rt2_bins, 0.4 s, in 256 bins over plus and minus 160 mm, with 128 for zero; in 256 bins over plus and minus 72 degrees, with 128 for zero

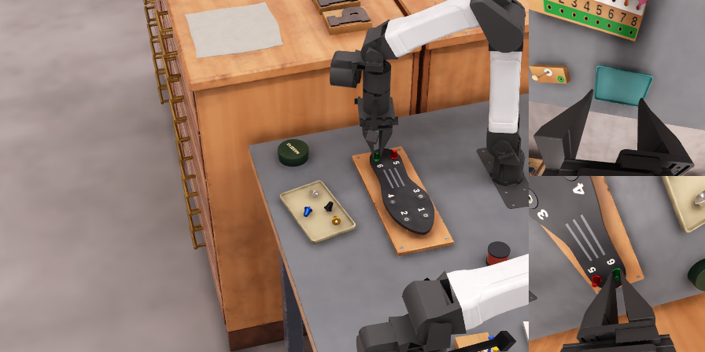R 328 -372 835, 0 0 -100, 98 -18 0, 11. L 396 295 889, 1 -4 -100, -4 100 -4, 75. Camera 725 1032 2048, -8 -75 -66, -99 16 -6

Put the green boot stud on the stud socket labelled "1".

0 127 128 128 129 129 216 250 128 128 128 128 128 128 0
